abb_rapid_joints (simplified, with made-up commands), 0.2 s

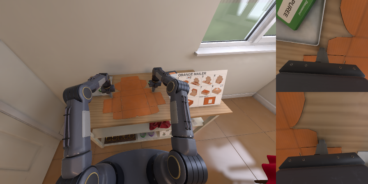R joints 5 67 1 39 -20 73 -1, 672 -252 12, 0 4 -100, 4 -100 -4, 0. L joints -5 65 -5 49 -15 67 12, 654 165 12, 1 -3 -100, 4 -100 3, 0. Torso joints 412. Base. Head -8 47. Camera 53 -11 676, 68 -9 -73, -14 -99 0
T_ROB_R: MoveAbsJ [4.7,67.4,1.0,38.9,-19.8,73.2,-1.1], v10, fine, tool0;
T_ROB_R: g_MoveTo 0.0;
T_ROB_L: MoveAbsJ [-5.5,65.4,-5.2,49.0,-14.6,66.9,11.6], v10, fine, tool0;
T_ROB_L: g_MoveTo 0.0;
Set_torso [412.1];
Set_base [0.0,0.0,0.0];
Set_head [-7.9,46.6];

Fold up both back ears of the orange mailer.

T_ROB_R: MoveAbsJ [4.8,67.7,1.0,38.6,-19.7,73.4,-1.2], v10, fine, tool0;
T_ROB_R: g_MoveTo 1.4;
T_ROB_L: MoveAbsJ [-5.4,65.7,-5.2,48.9,-14.6,66.8,11.6], v20, fine, tool0;
Set_base [0.1,0.2,0.0];
